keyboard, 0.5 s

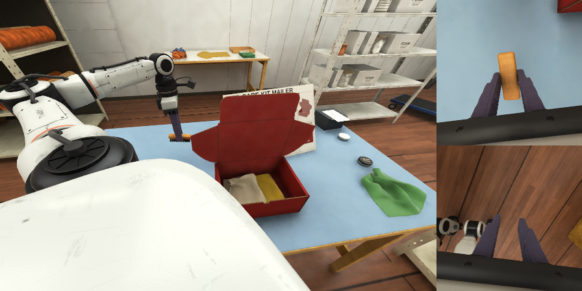R 468 345 -234, 0 100 0, 45 0 -89, 35. L -158 381 520, 7 100 -6, 20 -7 -98, 33. Base. Head 60 40. Camera 506, 0 64 77, 100 0 0

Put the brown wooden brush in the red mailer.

L> d1 r16 s76 k7 q2 x9
